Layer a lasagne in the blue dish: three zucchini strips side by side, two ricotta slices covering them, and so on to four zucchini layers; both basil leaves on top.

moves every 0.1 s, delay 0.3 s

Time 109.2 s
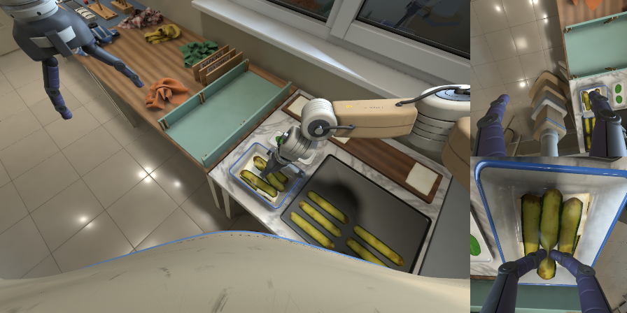C560 R528650323481597515437500422002t500490646i500509646e588558302 L434565324500600500579500562126t500575646i500426647e402484280 E500560

Rt500502499i500497499
R501500499t500497500i500503500
R501499499500500500500t500493500i500508501
Rt500493500i500508501
hold
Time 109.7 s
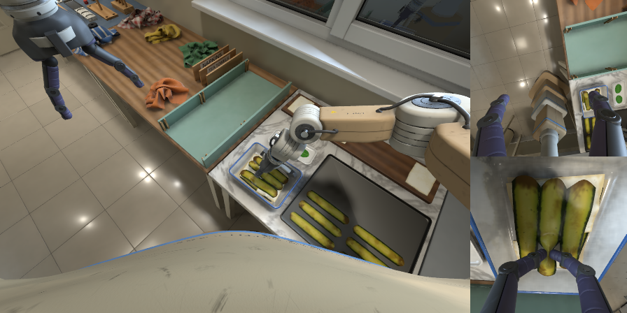C560 R526655325481597515437500422003t500489646i500509646e585561301 L434565324500600500579500562126t500575646i500426647e401484280 E500560

Rt500499500
Ri500501500
hold
hold
R502485498
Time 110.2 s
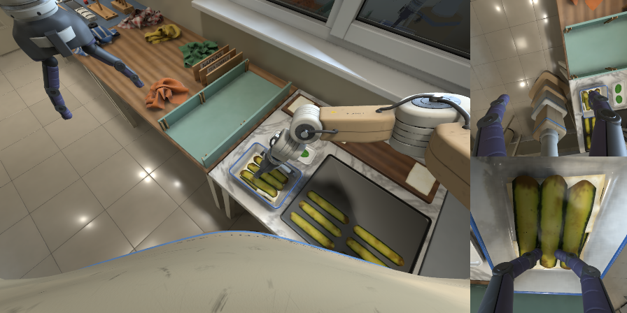C560 R526655325481597515437500422018t500483646i500517647e585561301 L434565324500600500579500562126t500575646i500426647e401484280 E500560

R505471498500499500500
R515464498500497499500e516475505
R528466496501494498500t500493500i500506500
R542476495501490496500t500481500i500518500
R550488495501486495500t500471500i500529500
R554496494502485494500t500473500i500529500
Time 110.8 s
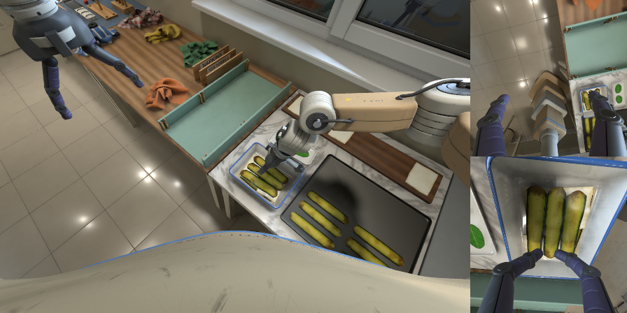C560 R532642324482597515441502420020t500481646i500518647e593552302 L434565324500600500579500562126t500575646i500426647e402484280 E500560

R554499494502485494500
R555500494501484494500
R554500494501485495500
R554501494501485495500e530489478
R553500495501485494500
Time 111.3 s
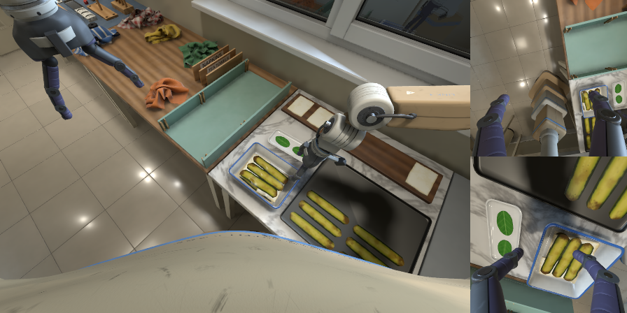C560 R560639322487598514465509407085t500449646i500550647e613546294 L434565324500600500579500562126t500575646i500426647e401484280 E500560

R553500495501485494500
R554500494500485494500
R554500494500484494500
R552500495501484495500
R553500494500485495500
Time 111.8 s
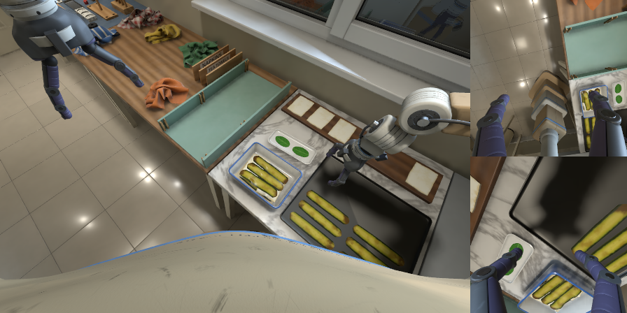C560 R590640319493599513493512401086t500448646i500552647e629541280 L434565324500600500579500562126t500575646i500426647e401484280 E500560

R553499494500485494500
R553499494500484494500
R552500495500485495500e507495487
R553500495500485494500
R553499494499484494500
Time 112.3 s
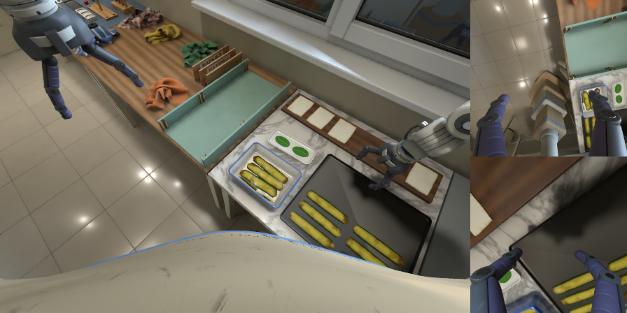C560 R618641317499599512523512403087t500448646i500552647e637539268 L434565324500600500579500562126t500575646i500426647e401484280 E500560

R553499494499484494500
R552500494499485495500
R552500494499485495500
R552501494499485494500
R546505496499486495500
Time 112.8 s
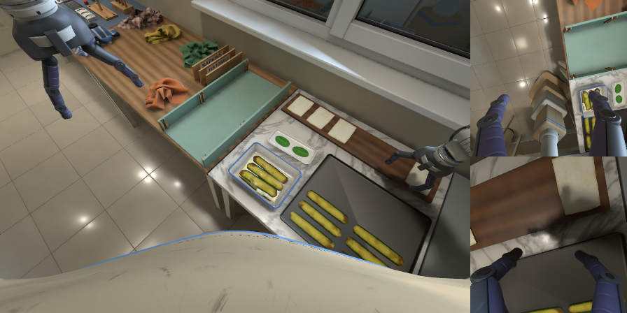C560 R648642314504599510550507414087t500448646i500552647e639538264 L434565324500600500579500562126t500575646i500426647e401484280 E500560

R538511496498488495500
R524514497499491496500e490521514
R510515498
R503510497500499499500
hold
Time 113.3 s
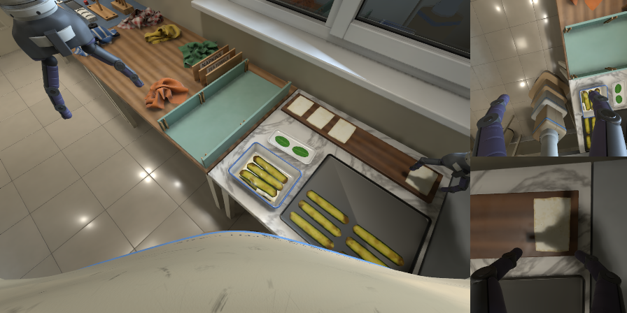C560 R670647313509599509569500428087t500448646i500552647e635544269 L434565324500600500579500562126t500575646i500426647e401485280 E500560

hold
R499498499
hold
hold
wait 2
R498497499
